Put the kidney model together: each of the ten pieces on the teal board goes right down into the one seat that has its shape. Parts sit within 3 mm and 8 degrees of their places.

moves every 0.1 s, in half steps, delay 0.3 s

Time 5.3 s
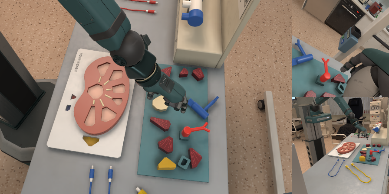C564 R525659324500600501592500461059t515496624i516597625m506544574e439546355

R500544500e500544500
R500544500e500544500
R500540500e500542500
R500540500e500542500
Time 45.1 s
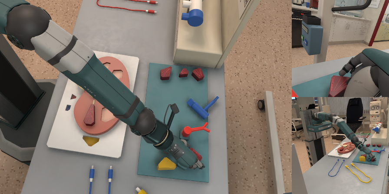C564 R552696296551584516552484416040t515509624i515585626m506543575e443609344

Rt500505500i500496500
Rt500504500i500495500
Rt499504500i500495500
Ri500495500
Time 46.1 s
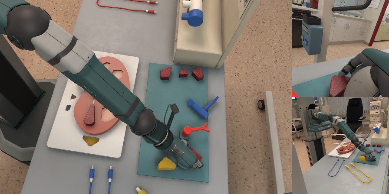C564 R552696296551584516552484416031t516515624i515578625m506543574e443609344

R458428551499496501500m500500497
R444452571499494501500i501492499m500500497
R435478582501494501500
R430494588501492501500m500500497
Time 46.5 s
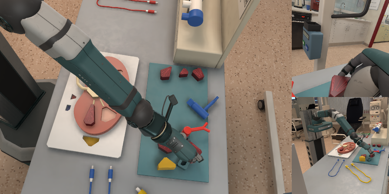C564 R548684300552584516552484416030t516515624i515577625m506543570e442596345

R431504586501492501500
R442528575501492501500m500500497
R458554557
R479566533
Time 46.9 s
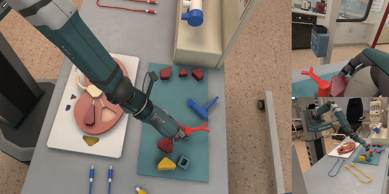C564 R535679316551584518556483419030t515515624i515577625m506543566e439575350

R494558514m500501499
R499536504
hold
hold
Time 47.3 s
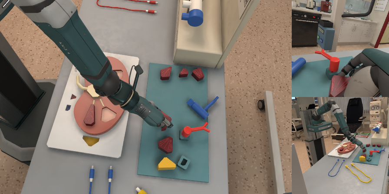C564 R527691325550584520558484420030t515515624i515577625m506544564e441577353

hold
R501506499496496507500
R503514500493492513500
R503516500494492509500
R500514500
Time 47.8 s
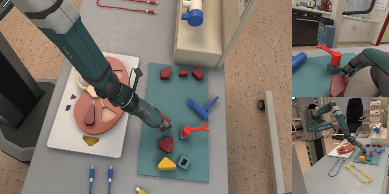C564 R527693325550584520558484420030t515515624i515577625m506544563e441578353

hold
R500502500500500500500
hold
hold
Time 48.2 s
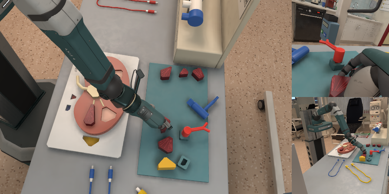C564 R527696325544588519563485424030t515515624i515577625m506544563e442580353

R499498499t500506500i500494500
Rt500502500i500498500
R500496500t500499500i500501500
R500494500t500497500i500503500
R500490500t500495500i500505500
R499486499501502499500t500489500i500511500m500499505
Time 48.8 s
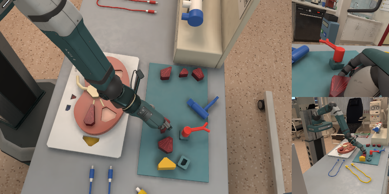C564 R527696325544588519563485424031t515515624i515578626m506544563e442580353

R492482497511512489500t500492500m500499507
R483480497524524479500m500499507
R476478496534532469500m500500506
R475476494538534465500
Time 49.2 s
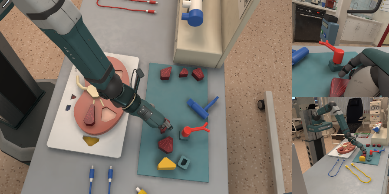C564 R527694325545587519562485423040t515509624i515584626m506544564e441579353

R476480496534530466500
R482486496527524473500m500500501
R489492497516512484500
R496498499506504494500
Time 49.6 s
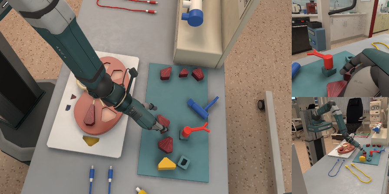C564 R524689325565572525543492410047t515504624i515590626m506543573e440576352

R500500500
hold
R501502499
R507514496501500499500
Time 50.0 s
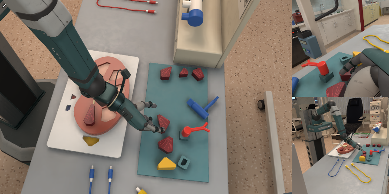C564 R521686324576560526532500405047t515504624i515590626m506543574e440576351

R516528493
R517532491501502499500
R510532493
R503528497500500497500
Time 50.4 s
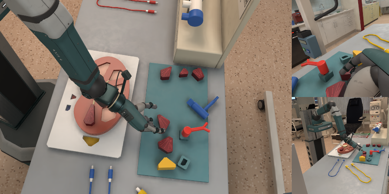C564 R522688324576559526532500405047t515504624i515590626m506543574e440578351

R501522499
R500514500500500500500
R499504499
hold
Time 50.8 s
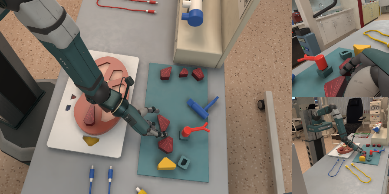C564 R525695323577558526531500405047t515504624i515590626m506543574e443586350

hold
Rt500506500i500496500
hold
Rt500505500i500496500
Rt500505500i500496500
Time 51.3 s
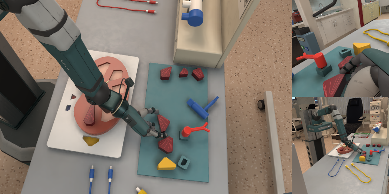C564 R524696323577558526531500405047t515504624i515590626m506543574e443586350

Ri500496500
Rt500499500i500500499
Rt500503500i500496500
Rt500508500i500492500m500500497
R500500500499500501500
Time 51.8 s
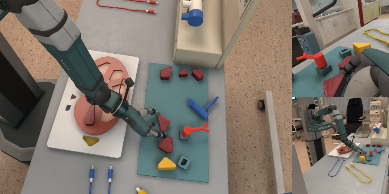C564 R524696323577558526531500405038t515510624i515585625m506543574e443586350

R503498500496494513500t501509500i501492500m500500497
R503496500490490524500m500500497
R506496500487484533500t500508500m500500497
R506496500486480537500m500500497
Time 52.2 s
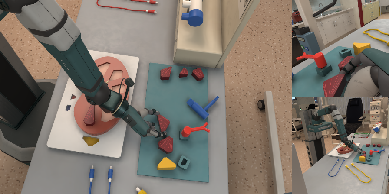C564 R524695323577559525532500405037t515511624i515584625m506543571e443586350

R507496499483476537500
R506496500482474535500m500500497
R506496500480470534500
R507498501480468531500t498508499m500500497
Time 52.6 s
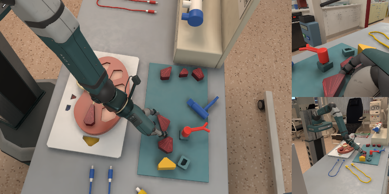C564 R525695323557577527543500410037t516511625i515584625m506543568e441580351

R507498501479468527500
R507498501479466524500
R506498503477466523500m500501499
R506500503479464521500
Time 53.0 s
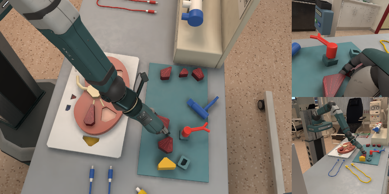C564 R525695323535590525559500419037t516512625i515584625m506543565e440578352

R504500504477464520500
R504500504477462517500
R504500504476462513500
R504500504476462513500
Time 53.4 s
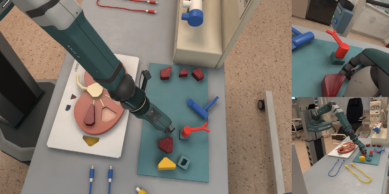C564 R526695323512598515579500439037t515512624i515584625m506544563e441578353

R501502504475462511500
R500502506475462509500t501508500m500501500
R500502506473462507500
R500502506473462507500
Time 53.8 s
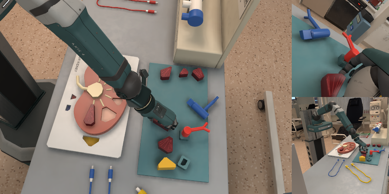C564 R526695323501600501592500460037t515512624i515584625m506544563e442578354

R500502506473464504500
R499502507470464501500
R497502506469464500500
R497504506469466497500
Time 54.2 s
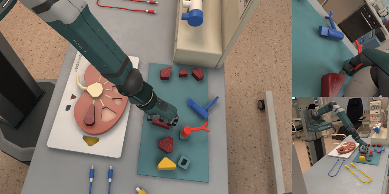C564 R526695323498598482599500486038t515512625i515584625m506545563e442578355

R499504504467468496500
R496504504469470494500
R496504504472474494500
R497504503477480494500
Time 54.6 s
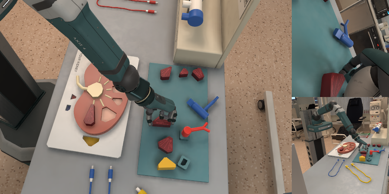C564 R526695324505592461599500512038t515512625i515584625m506545563e442577356

R499502501486488497500
hold
hold
Rt500506500i500494500
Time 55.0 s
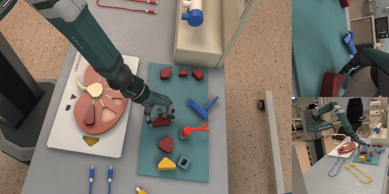C564 R525696324517582446595500530038t515512625i515584625m506545563e443578357

Rt500502500i500498500
R500498500t500499500i500501500
R500496500t500497500i500503500
R500490500t500495500i500505500
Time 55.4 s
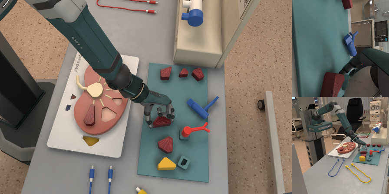C564 R525696324519581444595500532038t515511625i515584625m506545563e443578358

R499484499501502499500t500492500i500507500m500499505
R499484499513512493500i500504500m500500506
R497488500525526489500m500500506
R497488500538536487500m500500506
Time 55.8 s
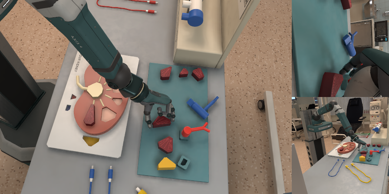C564 R525694324519581444595500532046t515506625i515590625m506545564e442576358

R494486500545544483500m500499505
R493486501548548480500
R492488500549548479500
R492488500551548480500m500500501
